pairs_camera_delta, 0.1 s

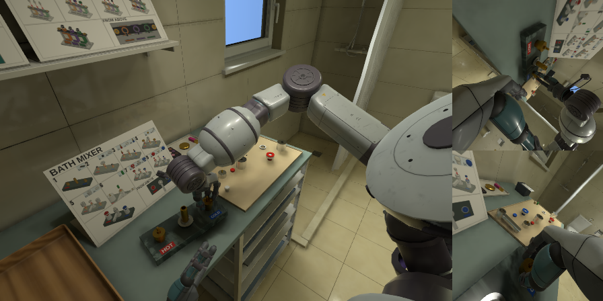R -73 187 860, 2 83 56, 47 -50 73, 35, tips 22 29 154, 34 81 155, 9 88 154. L -52 255 575, 50 -82 27, 3 -29 -96, 119, tips 21 14 152, 30 -130 154, 6 -130 154. Base. Camera 1504, -1 -83 -56

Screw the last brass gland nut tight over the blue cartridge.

R: position x=+1 y=+0 z=-1 rotation rx=-0.2 ry=-21.9 rz=-14.4 grip=+11 thumb thumb_x=-1 thumb_y=-5 thumb_z=-1 index index_x=+0 index_y=+9 index_z=+0 middle middle_x=+0 middle_y=+4 middle_z=+0 | L: position x=+1 y=+0 z=+0 thumb thumb_x=+0 thumb_y=+0 thumb_z=+0 | base forward=+0 left=+0 turn_left=+0.0
